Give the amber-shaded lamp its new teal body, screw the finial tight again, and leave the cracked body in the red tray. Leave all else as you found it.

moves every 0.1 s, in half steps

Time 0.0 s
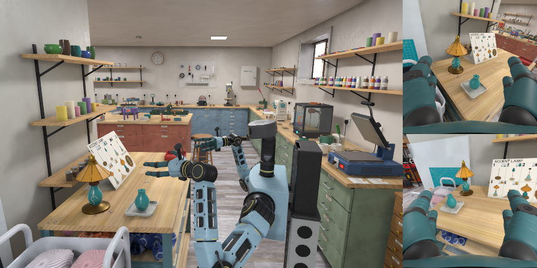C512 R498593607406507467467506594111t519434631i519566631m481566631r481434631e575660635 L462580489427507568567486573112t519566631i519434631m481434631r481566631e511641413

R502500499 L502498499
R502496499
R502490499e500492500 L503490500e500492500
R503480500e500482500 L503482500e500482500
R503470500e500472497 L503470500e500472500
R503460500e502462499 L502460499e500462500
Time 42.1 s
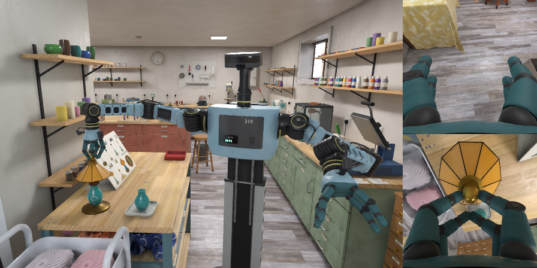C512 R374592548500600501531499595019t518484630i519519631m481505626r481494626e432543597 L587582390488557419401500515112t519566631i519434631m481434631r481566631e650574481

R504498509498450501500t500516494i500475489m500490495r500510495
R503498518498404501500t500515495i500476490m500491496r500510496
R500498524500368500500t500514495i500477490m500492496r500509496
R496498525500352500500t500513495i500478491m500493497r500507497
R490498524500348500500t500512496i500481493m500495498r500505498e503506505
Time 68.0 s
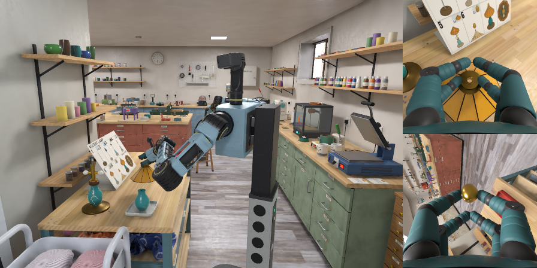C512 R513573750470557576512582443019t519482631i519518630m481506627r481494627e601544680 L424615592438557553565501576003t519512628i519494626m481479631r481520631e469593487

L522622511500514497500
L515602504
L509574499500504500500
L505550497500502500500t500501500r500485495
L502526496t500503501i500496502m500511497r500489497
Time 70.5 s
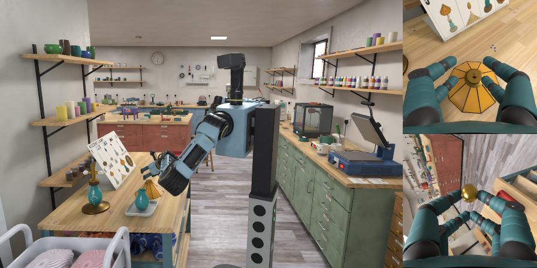C512 R513573750470557576512582443019t519482631i519518630m481506627r481494627e601544680 L427627588440557556568500573037t519527631i519473631m481473631r481527631e474594481

L432414435501478502500i500504499m500504499r500496499
L421412429500476500500t500494499i500509498m500510498r500491498
L413414424500474500500t500498500i500503500m500503500r500497500
L410420421500474500500t500494498i500509498m500508498r500491498
L408426418501472502500t500502501i500496502m500496502r500504502e487450478
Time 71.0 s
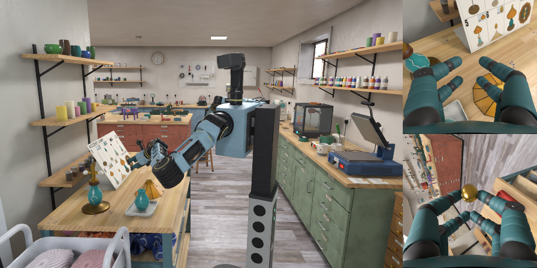C512 R513573750470557576512582443019t519482631i519518630m481506627r481494627e601544680 L411610573432557546555500583024t519521630i519481630m481481630r481519630e470583475

L404432416500472503500r500505501e489454481
L401440415500470503500e488460486
L400450414501470502500i500497500
L403458414501470502500t500501500
L409470420501472502500m500499500
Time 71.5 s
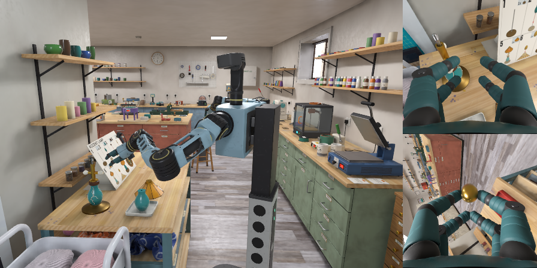C512 R513573750470557576512582443019t519482631i519518630m481506627r481494627e601544680 L390598556423556531537500593030t519523631i519477631m481477631r481523631e468575471

L431480436498478501500
L452488456498484501500
L474494474
hold
hold
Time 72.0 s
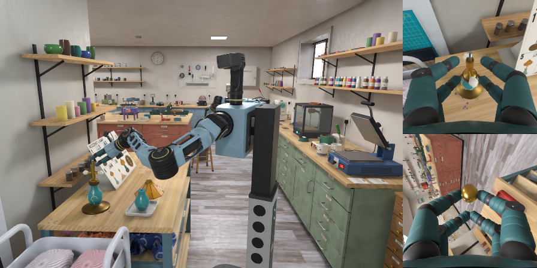C512 R513573749470557576512582444019t519482631i519518630m481506627r481494627e601544680 L380595546420557522527500596031t519524631i519477631m481476631r481523631e467574472

hold
hold
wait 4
L494504502
L482512505
L464520511503500500500
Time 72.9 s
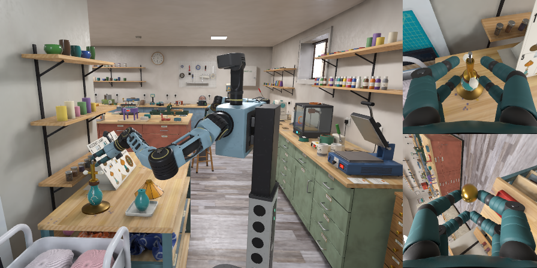C512 R513573749470557576512582444019t519482631i519518630m481506627r481494627e601544680 L378596547420556522527501596031t519524631i519477631m481476631r481523631e467575473

L449526514
L450524513
L461520510
L479512505
hold
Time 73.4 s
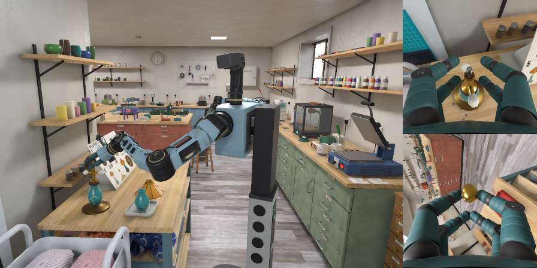C512 R513573750470557576512582443019t519482631i519518630m481506627r481494627e601544680 L369601550420556522527499596031t519524631i519477631m481476631r481523631e463579480

L499500498
Lt500495500i500504500m500506500r500495500
hold
Lt500495500i500504500
Lt500495500i500504500m500506500r500495500
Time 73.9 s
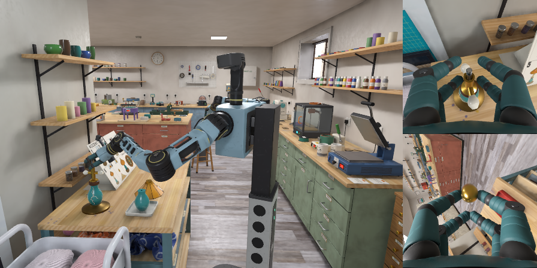C512 R513573750470557576512582444019t519482631i519518630m481506627r481494627e601544680 L369601550420556522527500596023t519519631i519480631m481481631r481519631e463580480

Lt500495500i500504500m500506500r500495500
Ri501476489 Lt500495500i500504500m500506500
Ri501476489 Lt500495500i500504500m500501499r500495500
Ri501476489 Lt500495500i500504500m500500499r500500501
Ri501476489 Lt500495500i500504500r500501500
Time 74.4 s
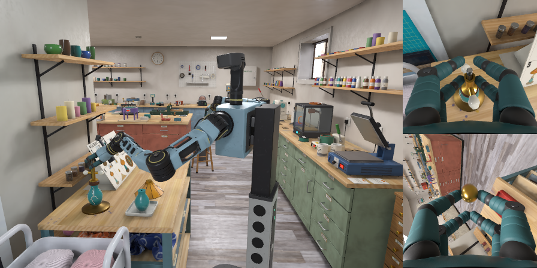C512 R513573749470557576512582444019t519482631i519518630m481506627r481494627e601544680 L369601550420556522527500596010t519512631i519485631m481484632r481515631e463580480

Ri501476489 Lt500495500i500504501r500501500
Ri501476489 Lt500495500i500504501
Ri501476489 Lt500495500i500504500
Ri501476489 Li500506500
Ri501476489 Li500506500
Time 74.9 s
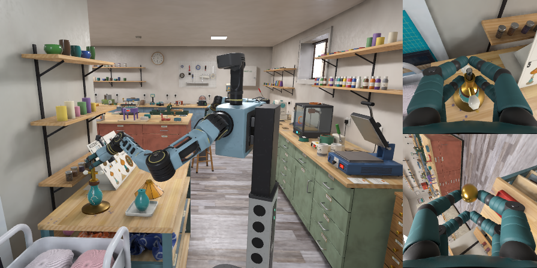C512 R513573749470557576512582444019t519482631i519518630m481506627r481494627e601544680 L369601550420556522527500596000t519505631i519491631m481484631r481516631e463580480

Ri502476489 Lt500498499i500504499m500504499r500495499
Ri502476489 Lt500497498i500505497m500506498r500494498
Ri502476489 Lr500494498
Ri502476489 Lt500496498i500505497m500506498r500494498
Ri502476488
Rt499514495i502476488 Lt500496499
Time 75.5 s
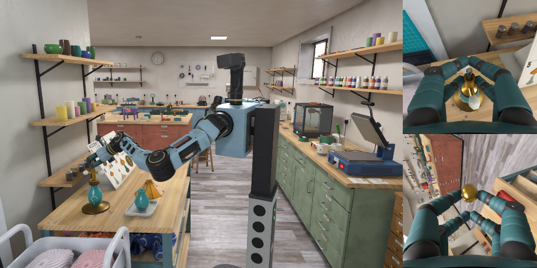C512 R513573749470557576512582444019t519482631i519518630m481506627r481494627e601544680 L369601550420556522527500596000t519504631i519492631m481485631r481514631e463580480

Ri502476489
Ri502476489
Ri502476489
Ri502476489 L499498496t500497498i500505498
Ri502476489
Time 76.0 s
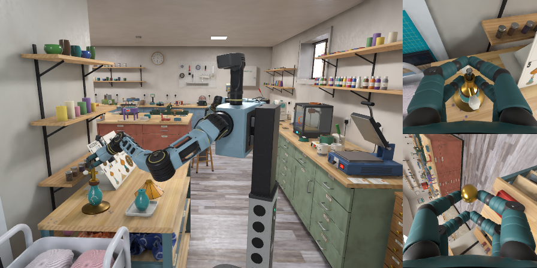C512 R513573750470557576512582443019t518482631i519517630m481506627r481494627e601544680 L369601550420556522527500596000t519504631i519492631m481485631r481514631e463580480

Ri502476489
Ri501476489 L502498496t500498499
Ri501476489 Li500504498
Ri501476489
hold
L502490499
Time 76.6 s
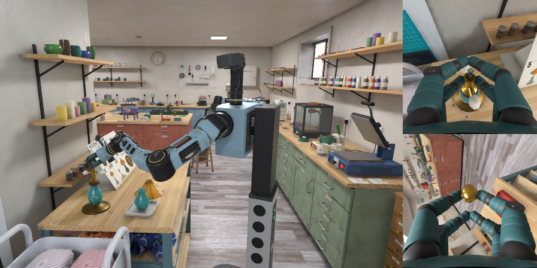C512 R513573750470557576512582443019t518482631i519517630m481506627r481494627e601544680 L369601549420556522527499596000t519504631i519491631m481485631r481514631e463580480

L502478499
L502452499e490480500
L503422498
L503392498
L503370498t500498499
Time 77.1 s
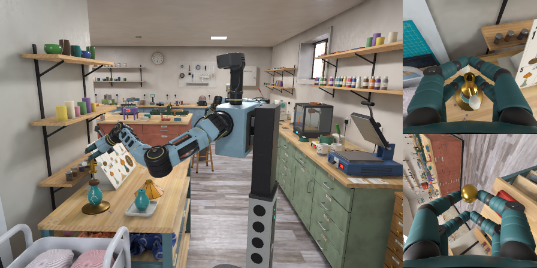C512 R513573749470557576512582444019t518482631i519517630m481506627r481494627e601544680 L369587549420556522527499596000t519504631i519491631m481485631r481514631e461576480

L502366499
L503374500
L507404510497502500500
L516438523497504500500e479478522
L528484546500508500500
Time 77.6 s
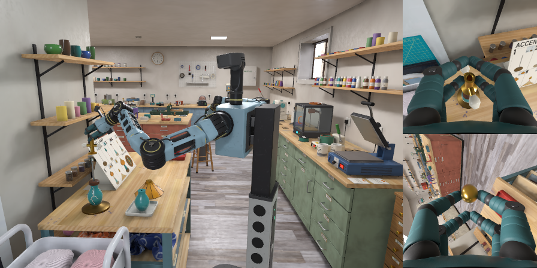C512 R513573749470557576512582444019t518482631i519517630m481506627r481494627e601544680 L370567552421557523528500596000t519504631i519492631m481485631r481514631e456570485

L539526566501512502500
L546564575500514500500
L546592575500514500500t500498499
L542610571500512500500i500503498
L538622561502510499500e516548513
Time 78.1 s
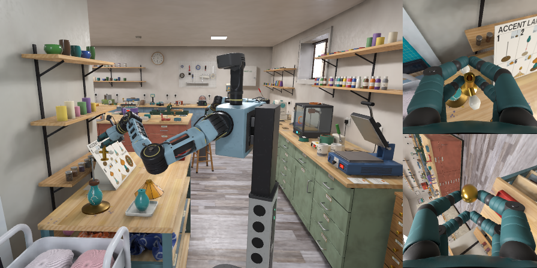C512 R513573750470557576512582443019t518482631i519517630m481506627r481494627e601544680 L378582568423556530536501593000t519504631i519491631m481485631r481514631e457576488

L535628554502510499500e518548512
L532630549500510500500e519548513
L529632545500508500500e521550517
L527634542500508500500e523550523
L528634539e524550524
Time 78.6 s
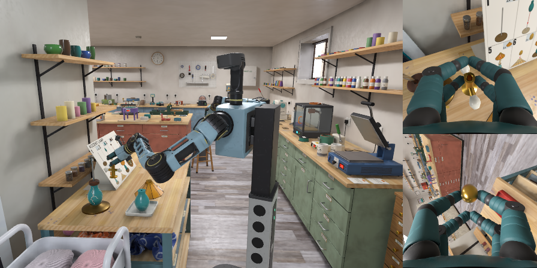C512 R513573750470557576512582443019t518482631i519517630m481506627r481494627e601544680 L384610578425557534542500591000t519504630i519491630m481485631r481514631e461586491

L525636536500506500500
L521626529500506500500
L515610518
L511586509
L506562501
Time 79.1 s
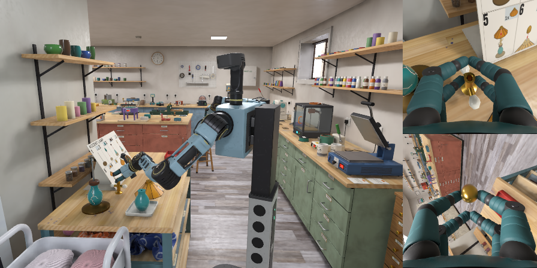C512 R513573750470557576512582443019t518482631i519517630m481506627r481494627e601544680 L387634584426557536544501590000t519504630i519491630m481485631r481514631e466595497

L503538498t500500499i500502499m500505498r500495498
Lt500508500i500495500m500500499r500500499
Lt500516501i500488501m500496500r500505500
Lt500517501i500486501m500494500r500506500
Li500490500m500494500r500506500
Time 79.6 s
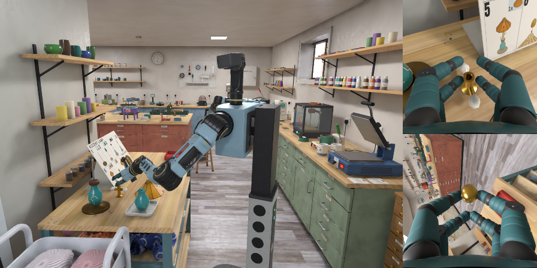C512 R513573750470557576512582443019t518482631i519517630m481506627r481494627e601544680 L388638584426557536544501590023t519520631i519481631m481481631r481519631e467597498

Lt500505500i500495500m500497500
Lt500501500r500502500
hold
Lt500499500
Li500501500
Rt501514495i499476489 Lt500499500
Ri499476489
Ri499476489
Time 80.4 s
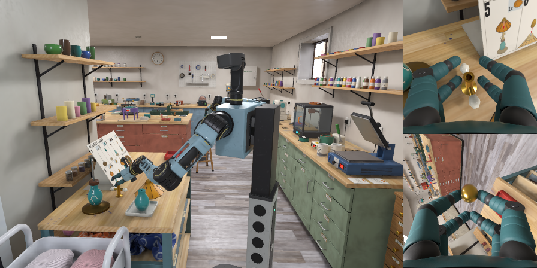C512 R513573750470557576512582443019t519482631i519517630m481506627r481494627e601544680 L388638584426557536544501590026t519521631i519479631m481479631r481521631e467597498

Ri499476489
Ri499476489 L502498496t500502500i500498500m500498500r500502500
Ri499476489 L511494492
Ri499476489 L524486486t500502500r500502500e503492476
Ri499476489 L546474475
Ri499476489 L560464463t500506500i500494500m500494500r500506500
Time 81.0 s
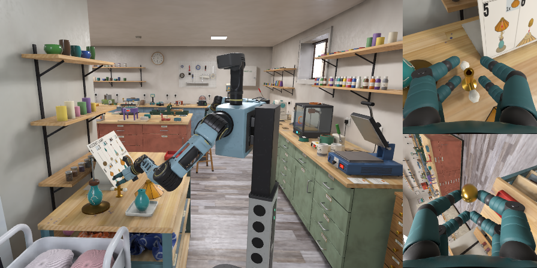C512 R513573750470557576512582443019t519482631i519517630m481506627r481494627e601544680 L391636582426556536544501590030t519523631i519477631m481477631r481523631e468596495

Ri499476489 L551460454502498499500t500514500i500486500m500486500r500514500
Ri499476489 L527456444502496499500
Ri499476489 L492454430502490499500
Ri499476489 L466450414499486498500e495454447
L447444400499482498500e492444447
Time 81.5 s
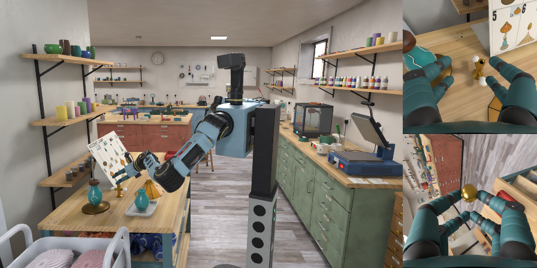C512 R513573750470557576512582443019t519482631i519517630m481506627r481494627e601544680 L395627570425557533540500591057t519537631i519464631m481464631r481536631e470591483

L440438393499482498500
L441440395500482497500
L447444403500484497500
L457456425499486498500
L469468446
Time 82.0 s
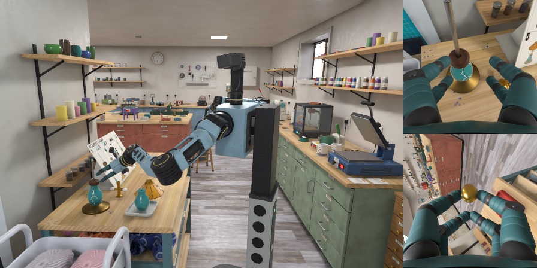C512 R513573749470557576512582444019t519482631i519517630m481506627r481494627e601544680 L383615550422558524529499596058t519537631i519463631m481463631r481537631e469580473

L484482470500494500500
L494492485
hold
hold
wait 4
L502500499
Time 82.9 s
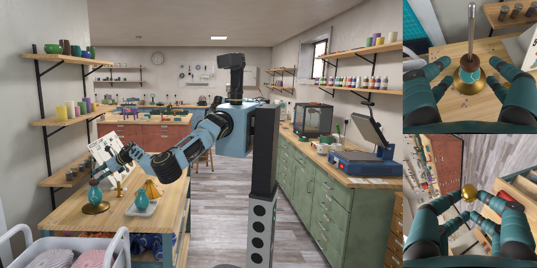C512 R513573749470557576512582444019t519482631i519517630m481506627r481494627e601544680 L381613546422558522527499596058t519537631i519463631m481463631r481537631e470578472

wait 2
L496504501
L485508503
L471518508498500501500
L459524512
L453528513
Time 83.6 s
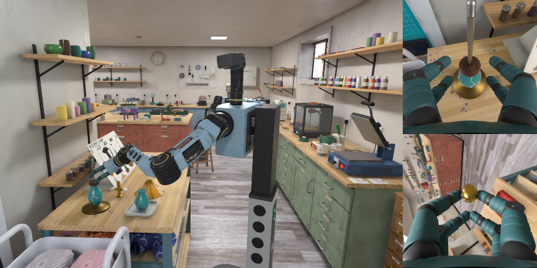C512 R513573749470557576512582444019t519482631i519517630m481506627r481494627e601544680 L377616547422558522527500596058t519537631i519463631m481463631r481537631e468581476

L452528512
L462524509
L473516507500500500500e484506526
L485508503
hold
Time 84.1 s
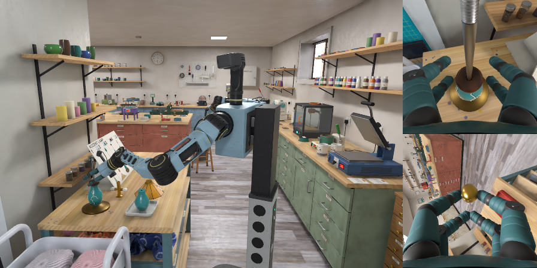C512 R513573750470557576512582443019t519482631i519517630m481506627r481494627e601544680 L369620550422558522527500596058t519537631i519463631m481463631r481537631e465584482

hold
Lt500494500i500506500m500506500r500494500
Lt500488500i500512500m500512500r500488500
Lt500488500i500512500m500512500r500488500
Lt500498500i500504500m500504500r500496500
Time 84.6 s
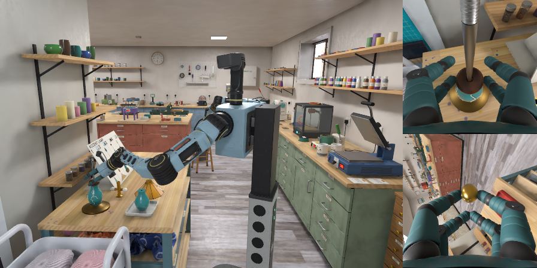C512 R513573750470557576512582443019t519482631i519517630m481506627r481494627e601544680 L369621550422558522527500596040t519527631i519472631m481470631r481530631e465584482

Lt500498499i500506498m500508498r500492498
Lt500495498i500511497m500515496r500485496
Lt500491497i500514496m500518495r500482495
Li500510497
Lt500497499m500517496r500484496
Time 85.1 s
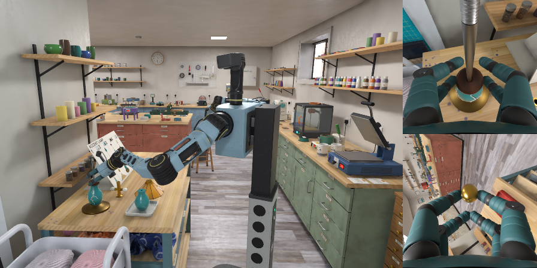C512 R513573750470557576512582443019t519482631i519517630m481506627r481494627e601544680 L369621550422558522527500596019t519520629i519485628m481471631r481529631e465584482

hold
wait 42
L500486497t500502501i500497502m500513497r500487497
L500470497t500501500i500499501m500516496r500485496
L500442497r500484496
L502416499t500499500i500501500m500517496
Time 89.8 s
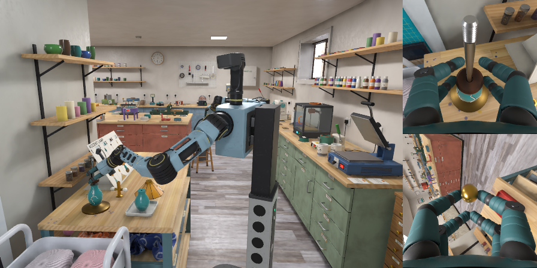C512 R513573750470557576512582444019t519482631i519517630m481506627r481494627e601544680 L369616550422558522527500596020t519520629i519485628m481471631r481529631e464583482

L503390498t500499500i500501499
L502374499i500501499e481458494
L500368497
L500370497
L507388495
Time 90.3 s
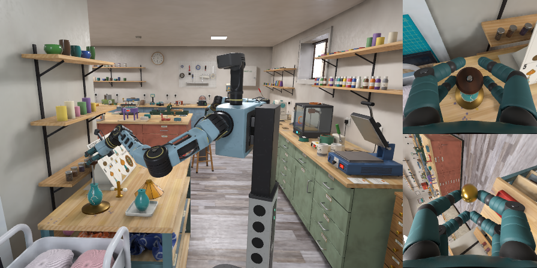C512 R513573750470557576512582444019t519482631i519517630m481506627r481494627e601544680 L369592550422558522527500596018t519520629i519486627m481471631r481529631e461575480

L515414494500498500500
L536454485
L555490474500494500500
L569532459500494500500
L573564451500492500500e553480429
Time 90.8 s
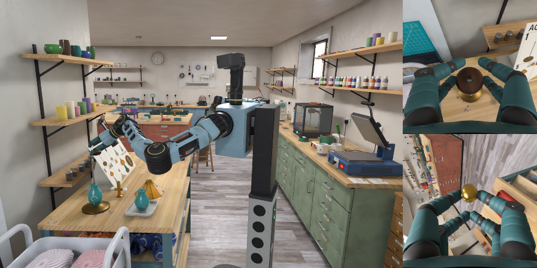C512 R513573750470557576512582443019t519482631i519517630m481506627r481494627e601544680 L376583546421558520524500597018t519520629i519486627m481471631r481529631e463571475

L568594447500492500500
L555612446499492498500
L540622450500494497500
L531626454500494497500
L522630455
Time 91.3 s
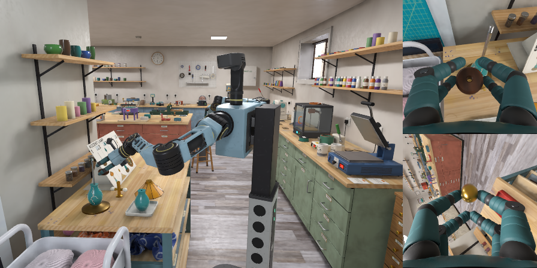C512 R513573749470557576512582444019t519482631i519517630m481506627r481494627e601544680 L387605536420558516519500598018t519520629i519486627m481471631r481529631e473568464

L518630456500496500500
L513630456500496500500
L510630459500496500500e523552506
L507630461500496500500e532576514
L504626463500496500500e542592522
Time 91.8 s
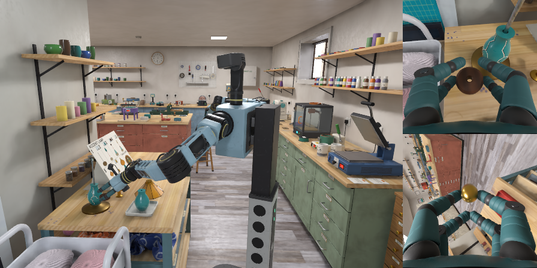C512 R513573749470557576512582443019t519482631i519517630m481506627r481494627e601544680 L389632528420558514517500599018t519520629i519486627m481471631r481529631e478576463

L504612471e547594528
L502594479e546586534
L504568488e536568531
L503546493e526548526
Lt500503501i500495502m500512498r500489498e514528517
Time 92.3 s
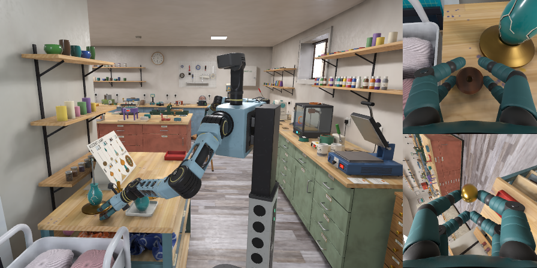C512 R513573749470557576512582444019t519482631i519517630m481506627r481494627e601544680 L389650524420558513516500599018t519520629i519486627m481471631r481529631e486592469

L502510499t500509502i500487504m500503500r500498500
Lt500513502i500482504m500497500r500504500
Li500484502m500496500r500505500
Li500490501m500496500r500505500
Lt500503500r500503500
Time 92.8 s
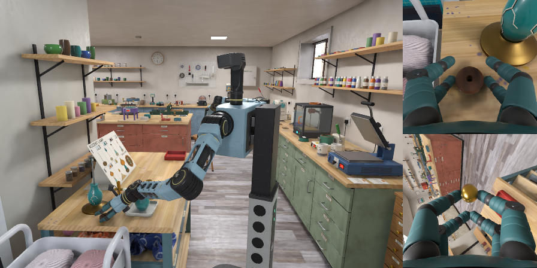C512 R513573749470557576512582444019t519482631i519517630m481506627r481494627e601544680 L389652524420558512515500599048t519532631i519468631m481467631r481533631e487593470

Lm500499500r500501500
hold
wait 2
L512492496t500503500i500496500m500497500r500503500e509502496
L524484496e523504491
L544472493e542506483
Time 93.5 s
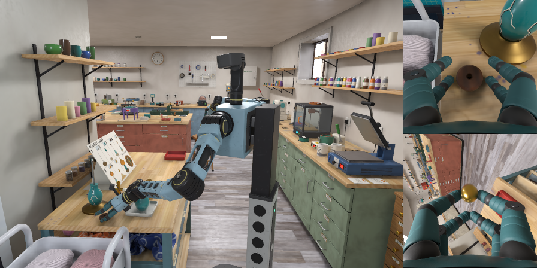C512 R513573750470557576512582443019t519482631i519517630m481506627r481494627e601544680 L391651523420558512515500599056t519536631i519464631m481464631r481536631e489593469

L553464495t500505500i500494500m500495500r500505500e553506482
Rt499514495i501476489 L540460508500502500500t500516500i500484500m500484500r500516500e544512493
Ri501476489 L516456526500504503500e521520509
Ri501476489 L484450553500508503500t500511500e487522526
Ri501476489 L462444575501512504500e460520538
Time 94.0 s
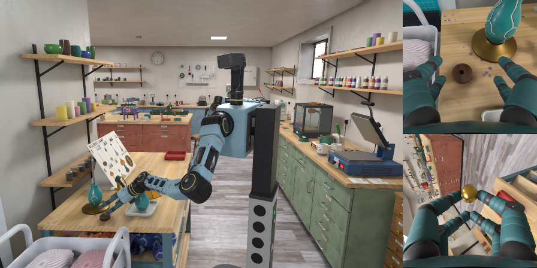C512 R513573749470557576512582444019t518482631i519517630m481506627r481494627e601544680 L395642529420558515518500598086t519551631i519449631m481449631r481551631e495596468

L452440588501514504500e443516545
L453442587502514506500e442512546
L462452568
L475464547502508503500
L487480524
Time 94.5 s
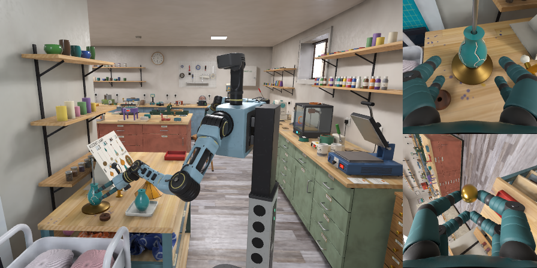C512 R513573750470557576512582443019t518482631i519517630m481506627r481494627e601544680 L387632544419555521525501597088t519552631i519448631m481448631r481552631e485599477

hold
hold
hold
L491506501
L482514505
L464526511500502500500
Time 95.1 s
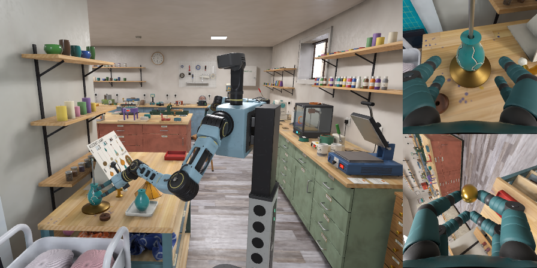C512 R513573749470557576512582444019t518482631i519517630m481506627r481494627e601544680 L385632545419555522526500597088t519552631i519448631m481448631r481552631e484599479

L450536516
L443540516
L445540516t500494500i500505500m500506500r500494500
L455532512t500488500i500511500m500512500r500488500
L467524509t500488500i500512500r500488500
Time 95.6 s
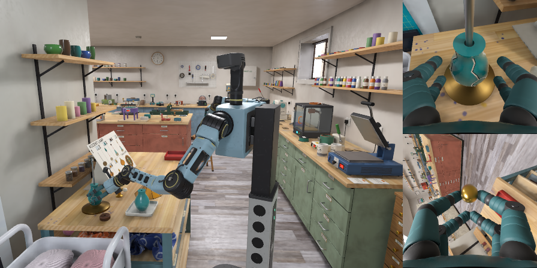C512 R513573750470557576512582443019t518482631i519517630m481506627r481494627e601544680 L374640548420555522527500596079t519547631i519452631m481452631r481548631e478602489

L481514504t500488500i500511500m500511500r500488500
L493506500t500495500i500511500m500511500r500489500
Lt500495500i500505500m500505500r500495500
Lt500496500i500505500m500499500r500501500
Li500505499m500505499r500495499
Lt500492499i500513498m500514498r500486498
Lt500488498i500520496m500523496r500477496
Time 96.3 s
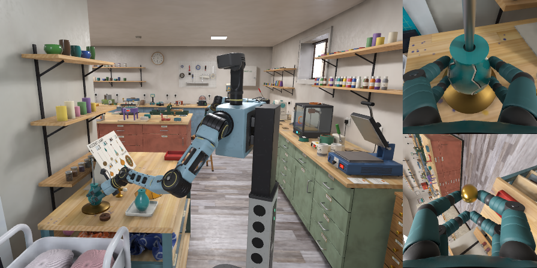C512 R513573750470557576512582443019t518482631i519517630m481506627r481494627e601544680 L371642549420555522527500596054t519534631i519464631m481463631r481536631e477602491

Lt500487497i500521496
L502494499t500488498
L502484499e494490492
L500462497501500502500m500522496
L500432497
L502404496
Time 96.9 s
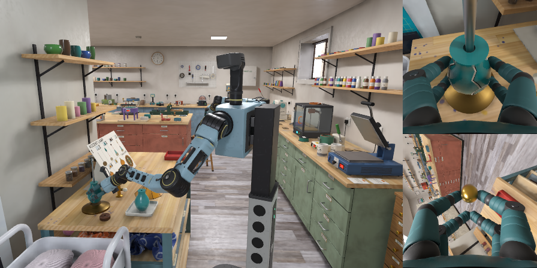C512 R513573750470557576512582444019t518482631i519517630m481506627r481494627e601544680 L371637549420555522527500596053t519533631i519465631m481463631r481536631e476600489

L503384498
L502372499e473462475
L502364499
L500362497
L500362497
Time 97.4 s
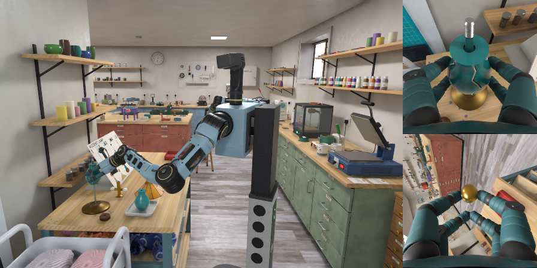C512 R513573749470557576512582444019t518482631i519517630m481506627r481494627e601544680 L371613549420555522527500596053t519533631i519465631m481463631r481536631e471593484

Rt501514495i499476489 L502364499e466460497
Ri499476489 L503364498
Ri499476489 L503368498
Ri498476489 L503378498503500500500
Ri498476489 L500400497
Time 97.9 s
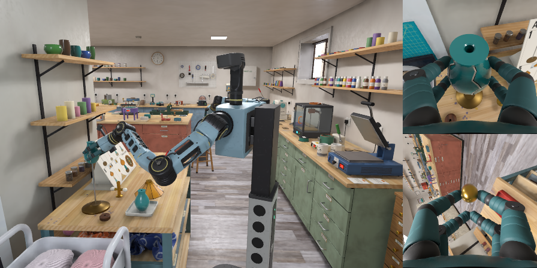C512 R513573749470557576512582444019t519482631i519517630m481506627r481494627e601544680 L371586549420555522527500596053t519533631i519465631m481463631r481536631e464586485

Ri499476489 L502424499
Ri499476489 L502452499
Ri499476489 L503474498
Ri499476489
Ri499476489
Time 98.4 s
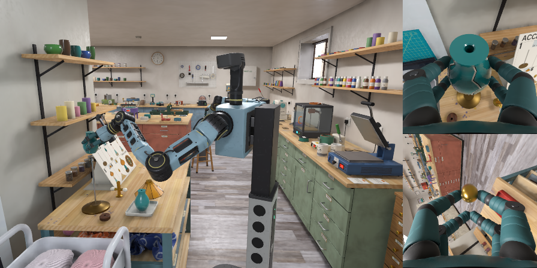C512 R513573749470557576512582444019t519482631i519517630m481506627r481494627e601544680 L371576549420555523527499596053t519533631i519465631m481463631r481536631e461583487

Ri499476489
Ri499476489
Ri499476489 B500500499
Ri499476489 B501496492
Ri499476489 B503489478
Ri499476489 B504482461
